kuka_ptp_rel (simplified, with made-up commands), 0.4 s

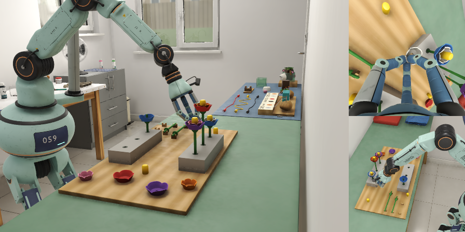R joints -29 35 92 -26 21 96, 566 292 102, 43 12 -90, 65 -73 21, 2, tips 0 -9 146, 8 5 146, -7 4 146. Torso joints 255. Base. Camera 1316 -598 406, -67 70 -25, 73 68 -3

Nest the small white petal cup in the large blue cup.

PTP_REL {A1 3.14, A2 -12.41, A3 16.80, A4 -7.70, A5 -3.36, A6 11.68}
GRIP(0.0)
